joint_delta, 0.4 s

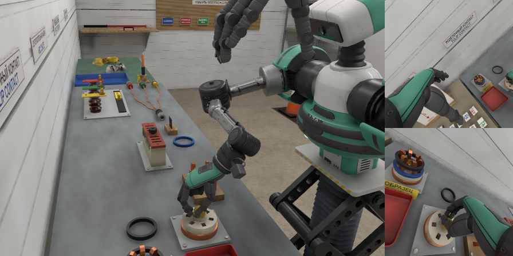R joints 81 14 -90 101 39 -99 105, 475 46 70, 1 2 -100, 94 -35 0, 4, tips 30 48 117, 23 66 124, 6 67 124, -10 40 61, -21 39 55. L joints 114 49 -45 79 77 -115 16, 483 318 525, -1 -1 -100, -98 17 1, 96, tips 15 12 123, 21 -106 124, 4 -106 125, -13 -107 122, -28 -104 102. Torso joints 255. Base. Camera 700 700 591, -28 -88 -39, -96 29 2

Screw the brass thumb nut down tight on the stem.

R499505499513505494501552t478455506i501508501m500509501r500500505l500500505 L501501502506502497505500 B500500500
